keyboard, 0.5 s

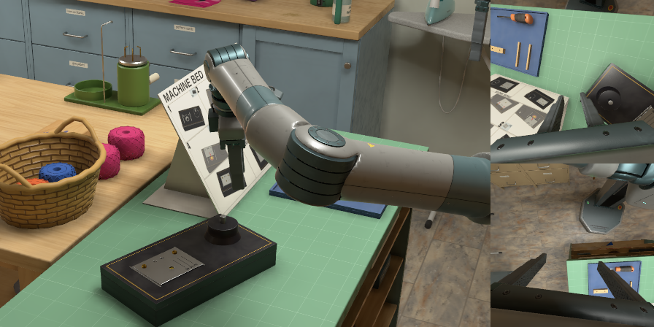R 596 548 1866, 0 100 0, -56 0 -83, 128. L 10 703 1450, 10 96 25, 0 25 -97, 40. Base. Camera 843, 1 42 91, 100 -3 0

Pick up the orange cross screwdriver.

L> d87 r1 w73 i4 q18 l9
